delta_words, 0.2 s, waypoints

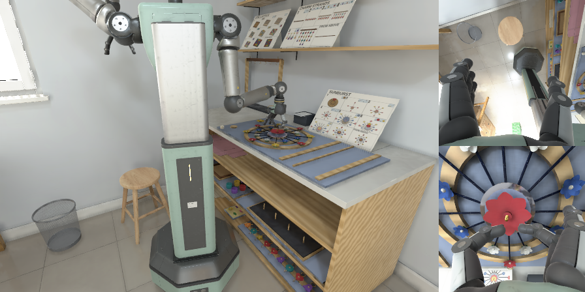R 351 436 1351, 1 100 -1, -53 1 85, 20, tips 0 -20 129, 23 89 139, 0 18 131, -23 88 140. L -578 -8 1445, 0 100 0, 98 0 19, 126, tips 0 76 145, 23 -74 147, 0 -74 147, -23 -74 147. Base. Camera 1308, -1 38 92, 100 2 0

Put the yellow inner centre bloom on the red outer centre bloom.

R left 6 up 1 away 36 tipleft 1 open 3t500499500i500512492m500502500r500512491 L away 1 tipaway 0 B500500500
